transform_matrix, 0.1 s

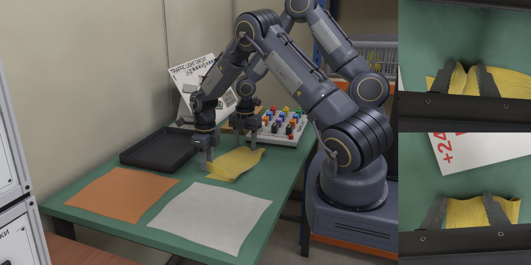R 444 -178 14, -1 0 -100, -99 10 1, 55. L 510 15 13, 0 -1 -100, 1 -100 1, 36. Base. Camera 35 970 550, 43 -83 -37, -89 -45 -4
right matrix: -0.104 -0.995 -0.006 0.444 -0.995 0.104 0.003 -0.178 -0.002 0.006 -1.000 0.014; gripper: 0.055
left matrix: 1.000 0.006 0.000 0.510 0.006 -1.000 -0.007 0.015 0.000 0.007 -1.000 0.013; gripper: 0.036
base: 0.000 0.000 0.000

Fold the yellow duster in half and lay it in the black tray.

right matrix: -0.104 -0.995 0.005 0.439 -0.995 0.104 0.001 -0.177 -0.001 -0.005 -1.000 0.012; gripper: 0.045
left matrix: 1.000 0.006 -0.006 0.509 0.006 -1.000 0.001 0.012 -0.006 -0.001 -1.000 0.012; gripper: 0.026
